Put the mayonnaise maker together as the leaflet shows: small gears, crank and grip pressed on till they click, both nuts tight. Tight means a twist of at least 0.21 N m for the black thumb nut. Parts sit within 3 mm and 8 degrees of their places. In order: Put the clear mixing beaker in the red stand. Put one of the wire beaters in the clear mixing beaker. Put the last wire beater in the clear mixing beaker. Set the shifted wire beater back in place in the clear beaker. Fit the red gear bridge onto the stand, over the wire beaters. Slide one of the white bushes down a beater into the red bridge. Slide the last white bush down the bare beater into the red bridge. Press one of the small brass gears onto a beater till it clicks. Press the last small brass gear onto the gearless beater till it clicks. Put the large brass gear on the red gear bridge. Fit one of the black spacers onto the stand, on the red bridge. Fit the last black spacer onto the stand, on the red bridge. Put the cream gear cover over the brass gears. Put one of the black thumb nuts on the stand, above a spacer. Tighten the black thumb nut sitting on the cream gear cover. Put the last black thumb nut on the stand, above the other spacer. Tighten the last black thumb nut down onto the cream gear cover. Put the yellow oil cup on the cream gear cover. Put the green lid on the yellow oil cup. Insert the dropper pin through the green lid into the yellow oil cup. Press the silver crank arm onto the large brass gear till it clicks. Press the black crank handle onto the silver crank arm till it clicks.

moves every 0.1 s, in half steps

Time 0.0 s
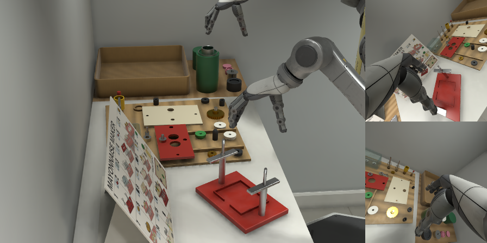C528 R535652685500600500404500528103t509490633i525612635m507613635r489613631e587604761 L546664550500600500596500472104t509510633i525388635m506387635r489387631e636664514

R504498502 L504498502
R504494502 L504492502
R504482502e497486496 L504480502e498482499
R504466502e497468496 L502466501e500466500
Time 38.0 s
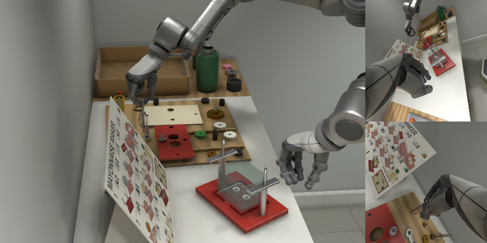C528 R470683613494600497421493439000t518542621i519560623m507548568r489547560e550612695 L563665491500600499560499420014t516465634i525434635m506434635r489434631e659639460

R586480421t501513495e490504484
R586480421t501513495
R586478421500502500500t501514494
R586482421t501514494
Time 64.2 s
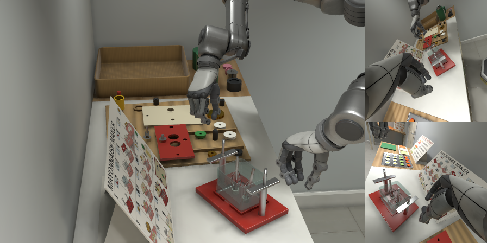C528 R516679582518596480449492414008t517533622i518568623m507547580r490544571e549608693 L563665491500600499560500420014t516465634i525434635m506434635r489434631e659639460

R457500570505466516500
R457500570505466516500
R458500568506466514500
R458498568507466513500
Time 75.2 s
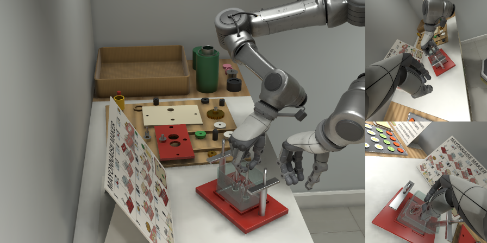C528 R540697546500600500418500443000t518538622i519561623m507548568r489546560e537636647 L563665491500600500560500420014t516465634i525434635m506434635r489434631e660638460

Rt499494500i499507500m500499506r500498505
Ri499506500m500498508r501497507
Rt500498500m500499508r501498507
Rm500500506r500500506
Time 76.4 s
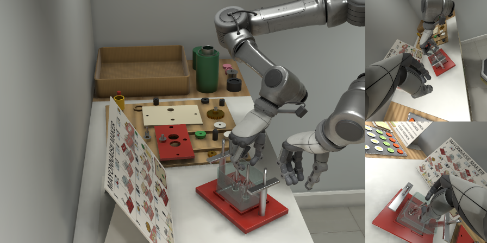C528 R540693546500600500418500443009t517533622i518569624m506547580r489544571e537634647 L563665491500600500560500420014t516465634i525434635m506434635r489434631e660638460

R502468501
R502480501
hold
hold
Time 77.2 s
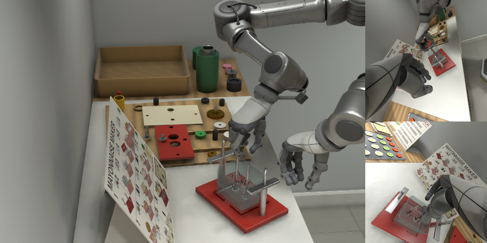C528 R539684547500600500419500441007t517534622i519567623m506547579r489544571e536629648 L563666491500600500560500420014t516465634i525434635m506434635r489434631e660638460

R465462558500476500500t500501500i500498499m500500501r501500500e504452583
R452482579500470500500i500501500r500500501e513456604
R446502587498466499500
R442516589498464499500
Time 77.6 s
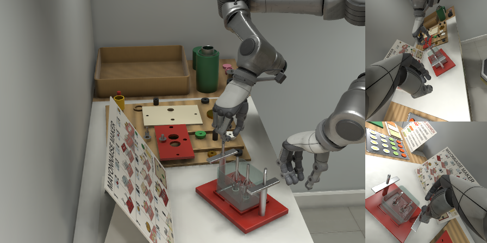C528 R529681563500600500435499424007t517534622i519568623m506547580r489544572e539620669 L563665491500600500560500420014t516465634i525434635m506434635r489434631e660638460

R443520587498464499500
R443522587498464499500
R443522587500464500500
R445522588500464500500
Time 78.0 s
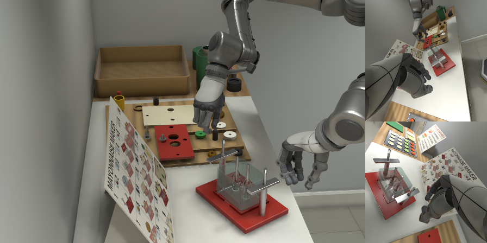C528 R517686582500600499458499409007t517534622i519568623m506547580r489544572e546612687 L563665491500600499560500420014t516465634i525434635m506434635r489434631e660638460

R446522587500464500500
R444522586500464500500
R444520586500464500500
R445520584500464500500
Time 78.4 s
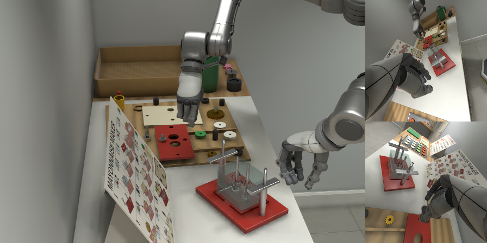C528 R506691598500600499479499402007t517534622i519568623m506547580r489544572e550605693 L563665491500600499560500420014t516465634i525434635m506434635r489434631e659638460

R447524583500464500500
R451530580500464500500
R456538576501466498500e486546484
R465552563501472498500e480546474
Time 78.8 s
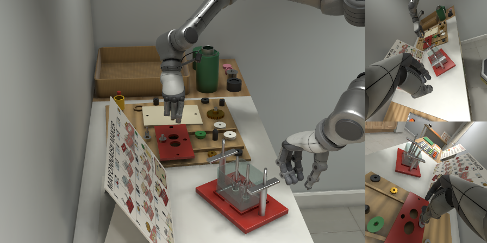C528 R494698615500600498504498400007t517534622i519568623m506547580r489544572e550610694 L563665491500600499560499420014t516465634i525434635m506434635r489434631e659638460

R476560542501478498500e483552473
R489554521e486544475
R498538508502496501500
R504518502
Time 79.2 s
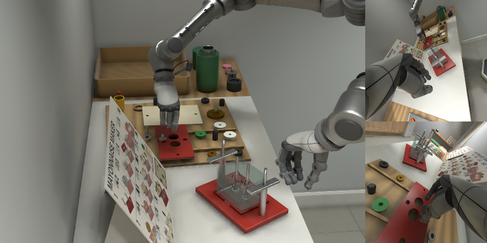C528 R490709621500600498514498401007t517534622i519568623m506547580r489544572e547618690 L563665491500600499560499420014t516465634i525434635m506434635r489434631e660638460

hold
hold
hold
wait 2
R504496497
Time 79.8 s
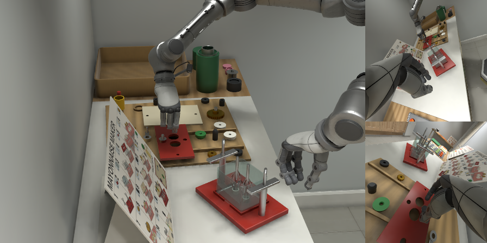C528 R490710621500600498514498401007t517534622i519568623m506547580r489544572e547619690 L563665491500600499560499420014t516465634i525434635m506434635r489434631e660638460

hold
R504496497
hold
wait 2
R504514502
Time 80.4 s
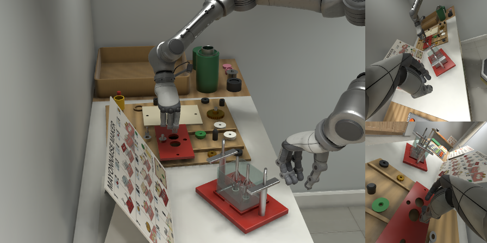C528 R490710621500600498514498401007t517534622i519568623m506547580r489544572e547619690 L563665491500600499560499420014t516465634i525434635m506434635r489434631e660638460

R503532504
R502540501
R503540499500500500500
R503536499
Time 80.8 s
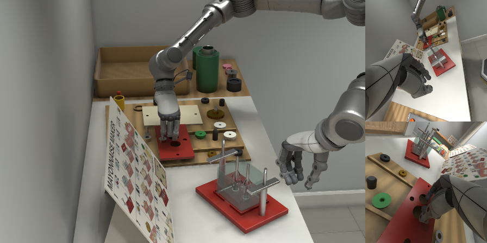C528 R490718621501600498514498401007t517534622i519568623m506547580r489544572e547624688 L563665491500600499560499420014t516465634i525434635m506434635r489434631e660638460

R504530500500500500500
R504516500
hold
R502504501
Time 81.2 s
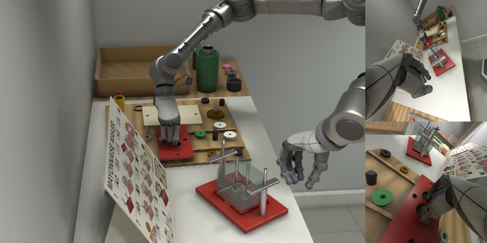C528 R490721621500600498514498401007t517534622i519568623m506547580r489544572e546627687 L563665491500600499560500420014t516465634i525434635m506434635r489434631e660638460

hold
Rt500499501
Rt500501501i499499501
Rt501504500i500496500
Rt501505500i500495500
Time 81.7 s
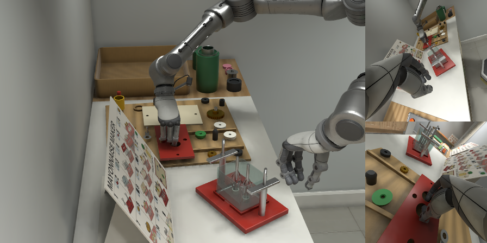C528 R490721621500600499514499401006t517535623i518567624m506547580r489544572e546627686 L563665491500600499560500420014t516465634i525434635m506434635r489434631e660638460

Rt501506500i501494500
Rt501505500i501495500
Rt501505500i501495500
Rt500500499i500494500
Rt502513495i502488494m500500499r500500499
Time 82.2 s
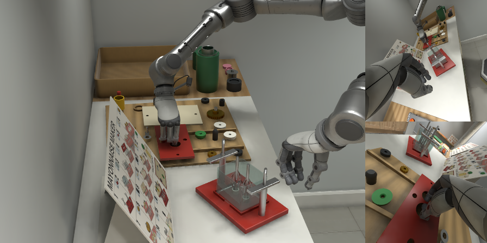C528 R490722621500600498514498401000t518539623i519561625m507547580r489544571e546627686 L563665491500600499560499420014t516465634i525434635m506434635r489434631e660638460

Rt503525488i505478485m500500496r500500497
Rt505534481i507471476r500500497
Rt504533481m500500497r500500497
Rt504533481i507471477m500500497r500500497
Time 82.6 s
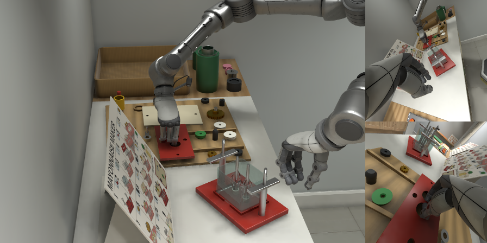C528 R490722621500600498514498401000t518542622i519560623m507547576r489544567e546627686 L563665491500600499560499420014t516465634i525434635m506434635r489434631e660638460

Rt504532482m500500497r500500497
Rt504532482m500500497r500501497
Rt504532482m500500497r500501497
R504496500t504532482m500500497r500501497
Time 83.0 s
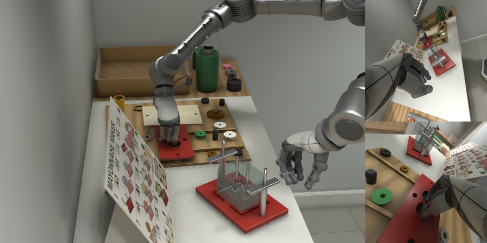C528 R490722621501600498514498401000t518542622i519560623m507547572r489545564e546627686 L563665491500600499560499420014t516465634i525434635m506434635r489434631e660638460

R504482500t504532482m500500497r500501497
R504466500t504532482m500500497
R503452499t504532482m500501498r500501498e498472504
R504446500t504532482m500501498r500501499
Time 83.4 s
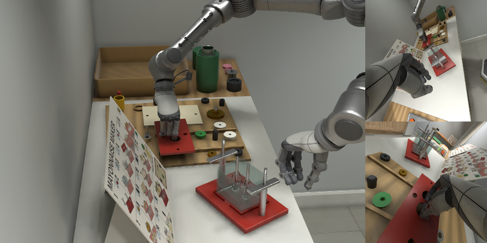C528 R490716621500600498514498401000t518542622i519560624m507548568r489546560e547623688 L563666491500600499560499420014t516465634i525434635m506434635r489434631e660638460

R504450500t504532482m500501499
R503460499t504532482
R503476499t504532482
Rt504532482
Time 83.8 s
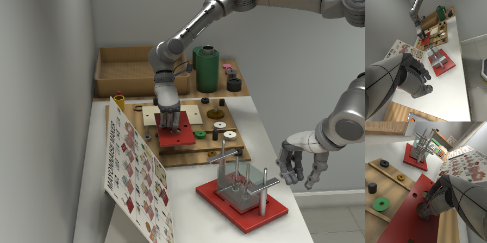C528 R490710621501600498514498401000t518542622i519560624m507548568r489546560e547619690 L563665491500600499560499420014t516465634i525434635m506434635r489434631e660638460

Rt504532482
Rt504532482
R503490499t504532482
R503472499t504532482
R505448496t504532482
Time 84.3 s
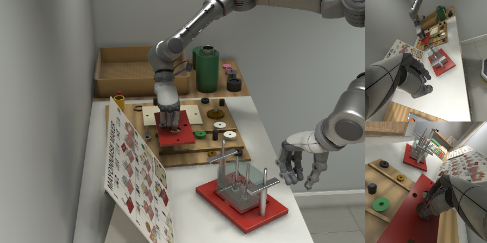C528 R490708621501600498514498401000t518542622i519560624m507548568r489546560e548618690 L563665491500600499560499420014t516465634i525434635m506434635r489434631e660638460

R512424486500498500500t504532482
R521410473500494500500t504532482e504456502
R535414451500490500500t504532482e497458492
R547428432502488501500t504532482
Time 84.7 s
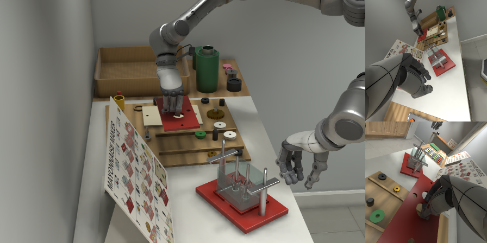C528 R494692615500600498518498402000t518542622i519560624m507548568r489546560e549609692 L563665491500600499560499420014t516465634i525434635m506434635r489434631e660638460

R555446421502486501500t504532482
R559458413500484500500t504532482
R561466410500482500500t504532482
R562468408499482502500t504532482e475496453
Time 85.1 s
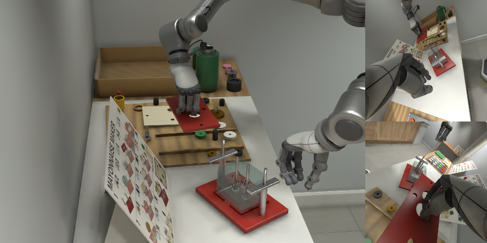C528 R505683598500600499529499404000t518542622i519560624m507548568r489546560e546607687 L563665491500600499560499420014t516465634i525434635m506434635r489434631e659639460

R562470408499484502500t504532482e475492449
R563470409499484502500t504532482
R563470411500484500500t504532482
R563470411500484500500t504532482
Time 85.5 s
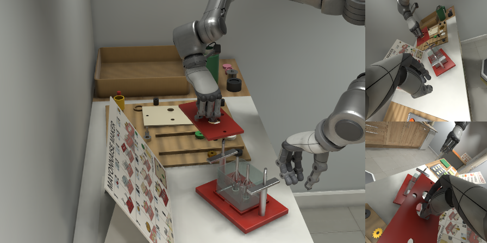C528 R516678581499600499539500408000t518542622i519560624m507548568r489546560e542605677 L563666491500600499560499420014t516465634i525434635m506434635r489434631e659638460

R563472409499482502500t504532482e476498429
R561474410501482503500t504532482
R560480412501484503500t504532482
R556492419500486500500t504532482
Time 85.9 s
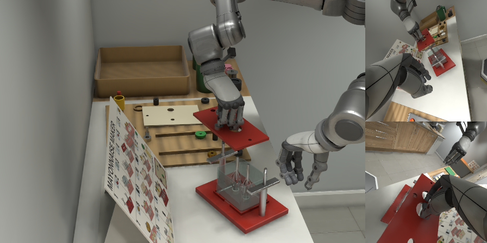C528 R530673559498600500552501414000t518542622i519560624m507548568r489546560e537605662 L563665491500600499560499420014t516465634i525434635m506434635r489434631e659638460

R547516436500488500500t504532482
R533536454499492502500t504532482e490526445
R518542478t504532482e494526468
R507536495498498499500t504532482e498522483
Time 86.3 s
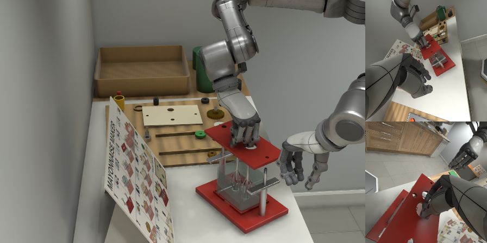C528 R537679549498600501557502418000t518542622i519560624m507548568r489546560e535609652 L563665491500600499560500420014t516465634i525434635m506434635r489434631e660638460

R503520504t503532482
Rt503532482
Rt503532482
R504496502t503532482
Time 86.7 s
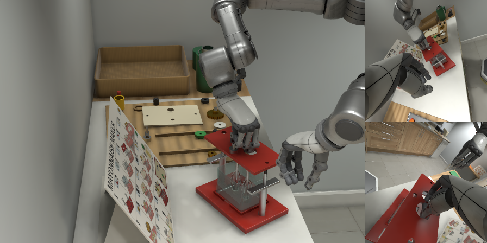C528 R537683549498600500557501418000t518542622i519560624m507548568r489546560e535611652 L563665491500600499560500420014t516465634i525434635m506434635r489434631e660638460

Rt503532482
Rt503532482
R501496503t503532482
Rt503532482
Rt503532482
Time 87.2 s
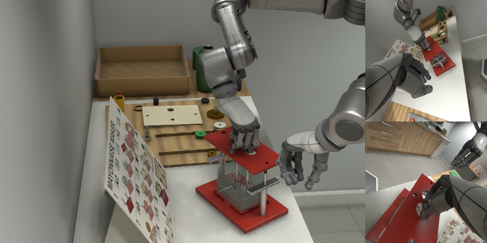C528 R537683549498600500557501418000t518542622i519560624m507548568r489546560e535611652 L563666491500600499560500420014t516465634i525434635m506434635r489434631e660638460

Rt503532482
Rt503532482
Rt503532482
R503498504t503532482
R503502504501502503500t503532482
R503504504t503532482
R502504501500502500500t503532482
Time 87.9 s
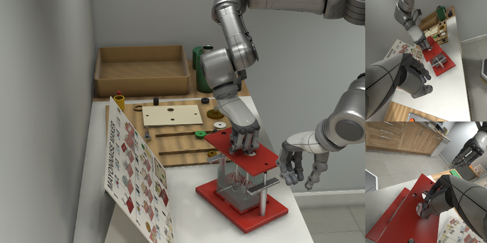C528 R537684549497600500557502418000t518542622i519560624m507548568r489546560e535611652 L563665491500600499560500420014t516465634i525434635m506434635r489434631e660638460

R502506501t503532482
R502506501t503532482
R504506502t503532482
R504506502t503532482
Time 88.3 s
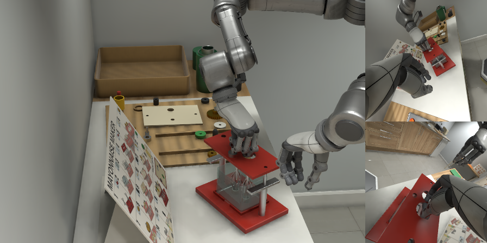C528 R537687549498600500556501417000t518542622i519560624m507548568r489546560e535612652 L563666491500600499560500420014t516465634i525434635m506434635r489434631e660638460

R504506502t503532482
R504506502t503532482
Rt503532482
R502498501t503532482
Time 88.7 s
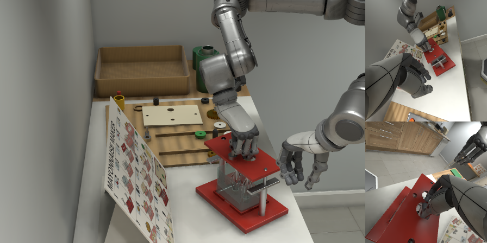C528 R537688549498600500556501417000t518542622i519560624m507548568r489546560e535613652 L563666491500600499560500420014t516465634i525434635m506434635r489434631e660638460

Rt503532482
Rt503532482
R504496502t503532482
R504498502t503532482
R504502502t503532482
R502504501t503532482
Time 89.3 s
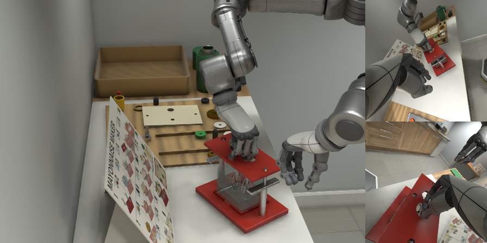C528 R537689549498600500556501417000t518542622i519560624m507548568r489546560e535614652 L563665491500600499560500420014t516465634i525434635m506434635r489434631e660638460

R502504501t503532482
R502506501t503532482
R504506502t503532482
R504506502t503532482
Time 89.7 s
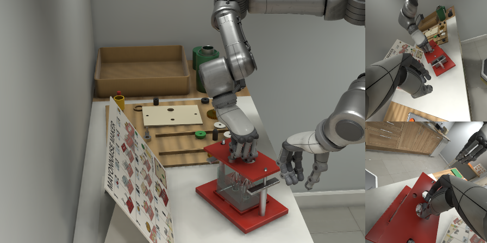C528 R537691549498600500556501417000t518542622i519560623m507548568r489546560e535615652 L563666491500600499560500420014t516465634i525434635m506434635r489434631e660638460

R504506502t503533482
R502504501t503533482
Rt503533481
Rt503533481
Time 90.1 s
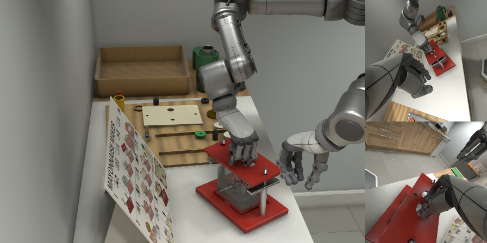C528 R537693549498600500556501417000t518542622i519559623m507548568r489546560e535616651 L563666491500600499560500420014t516465634i525434635m506434635r489434631e660638460

R504496502t503533481
Rt503532482
R504498502t501518492i503483490
Rt500501500i500499500
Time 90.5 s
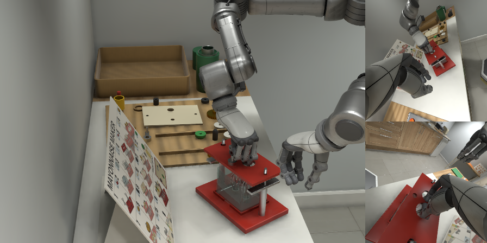C528 R537693549498600500556501417000t518541622i520560623m507548568r489546560e535616651 L563665491500600499560500420014t516465634i525434635m506434635r489434631e660638460

Rt500499500i499500500
Ri499500499
Rt500499499i500501499m500500501r500499501
Rt499495500i499506500m500499505r500498505
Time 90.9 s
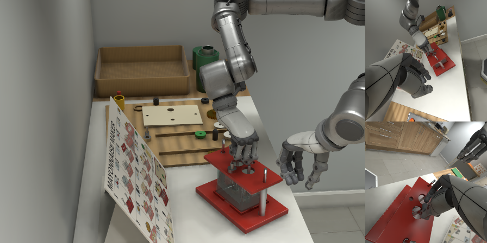C528 R537692549498600500556501417000t518540622i519561623m507548568r489546560e535616651 L563665491500600499560500420014t516465634i525434635m506434635r489434631e660638460

Rt499494500i499506500r500499506
Rm500499508r500499506
Ri500502500r500499506
Rm500501504
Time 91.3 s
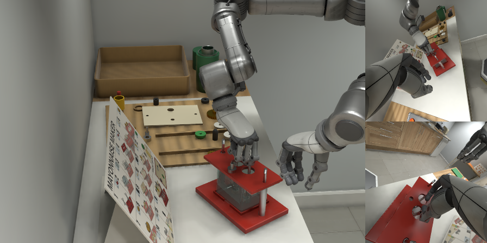C528 R537693549498600500556501417006t517535622i518567623m507547576r489544568e535616651 L563666491500600500560500420014t516465634i525434635m506434635r489434631e659638460

R502492501m500500502r500499503
R502484501m500500502
R502478501m500500502
R504480502m500500502
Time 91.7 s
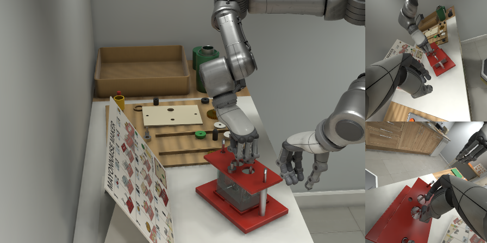C528 R537690549498600500556501417006t517535622i519567623m507547579r489543571e535615652 L563665491500600499560500420014t516465634i525434635m506434635r489434631e659638460

R504486502
hold
R503496499
hold
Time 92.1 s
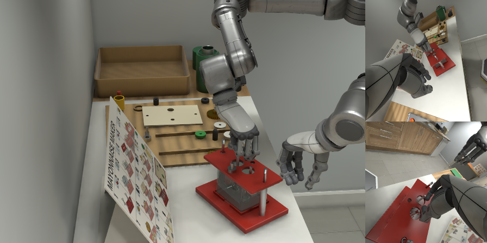C528 R537689549498600500556501417006t517535622i519567623m507547580r489543571e535614652 L563665491500600499560500420014t516465634i525434635m506434635r489434631e659638460

hold
hold
hold
hold
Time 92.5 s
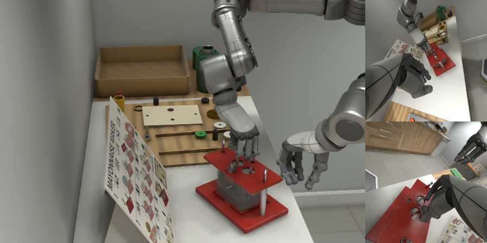C528 R537689549498600500556501417006t517535622i519567623m507547580r489543571e535614652 L563665491500600499560500420014t516465634i525434635m506434635r489434631e659638460

hold
R501494503t500499500i500501500
R502476505500502500500t499496500i499504500e500482500 Le494500503
R502456513499506502500t499492500i499507500
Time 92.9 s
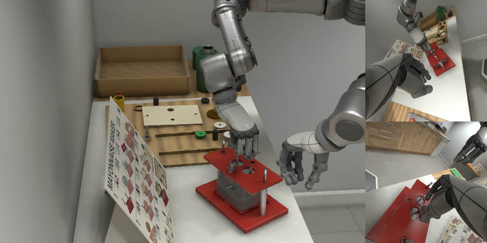C528 R537687550498600500556501417008t517533622i518569623m507547580r489543571e535612652 L563666491500600500560500420014t516465634i525434635m506434635r489434631e660638460

R501456532499518502500t498490500i498510500
R500470552500530500500t498489500i498510500
R497488566500536500500t498489503i499511503
R496502568498538499500
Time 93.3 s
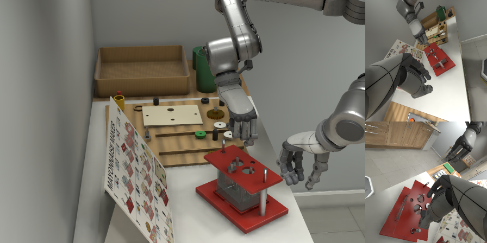C528 R536680559497600500539502408027t515521623i516581624m507547580r489543571e538605665 L563665491500600500560500420014t516465634i525434635m506434635r489434631e660638460

R496514568498540499500
R497518566498540499500
R499520567500538500500
R499520567500538500500
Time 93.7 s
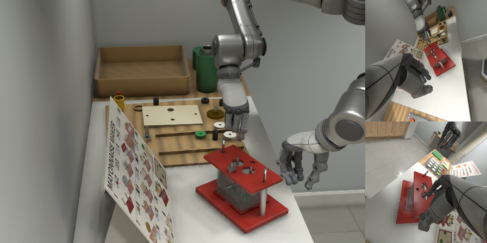C528 R535684573498600501511501401033t514517625i516585626m507547580r489543571e543605681 L563665491500600500560500420014t516465634i525434635m506434635r489434631e659638460

R500520565497538501500
R500520565497538501500
R499522567500538500500
R497522566500538500500
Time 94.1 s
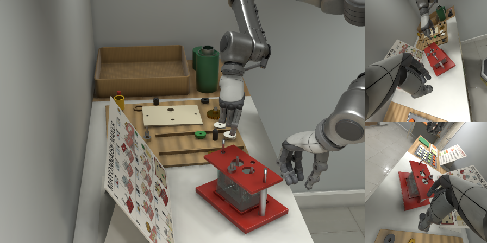C528 R534688587498600500483500401033t514517625i516585626m507547580r489543571e550608695 L563665491500600500560500420014t516465634i525434635m506434635r489434631e659638460

R497522566499538502500
R497522566497538501500
R497522566498540499500
R500520565500540500500
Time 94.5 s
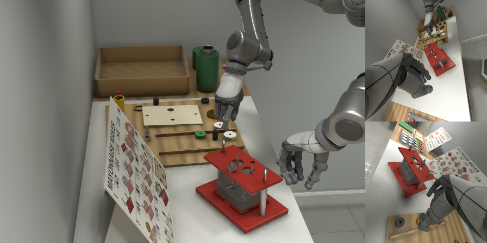C528 R533693600498600500459499409033t514517625i516585626m507547580r489543571e559610706 L563665491500600500560500420014t516465634i525434635m506434635r489434631e659638460

R500520565500538500500
R497522566500538500500
R497522566500538500500
R497520566499538502500
